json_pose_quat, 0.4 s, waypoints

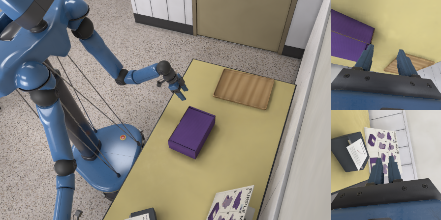R 432 -618 927, 90 43 0, 0 0 100, 16. L 597 158 888, 43 0 -90, 0 100 0, 56. Base. Camera 861 -844 2189, -21 55 -81, 97 22 -11
{"right": {"position": [0.432, -0.618, 0.927], "rotation": [0.380, 0.377, 0.597, 0.597], "gripper": 0.016}, "left": {"position": [0.597, 0.158, 0.888], "rotation": [0.221, 0.002, 0.975, 0.000], "gripper": 0.056}, "base": [0.000, 0.000, 0.000]}

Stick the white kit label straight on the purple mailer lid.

{"right": {"position": [0.432, -0.617, 0.891]}, "left": {"position": [0.598, 0.158, 0.852]}}
